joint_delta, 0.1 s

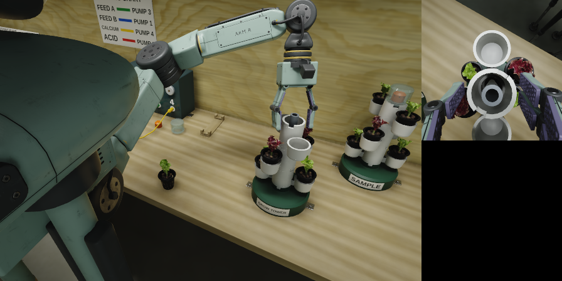R joints -6 112 76 80 -130 -102 -106, 574 -360 263, -32 -13 -94, -36 93 0, 72. Torso joints 598. Base. Camera -35 -355 606, 77 28 -57, 33 -94 -1

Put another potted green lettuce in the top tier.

R500500500500500500500503 B500500500
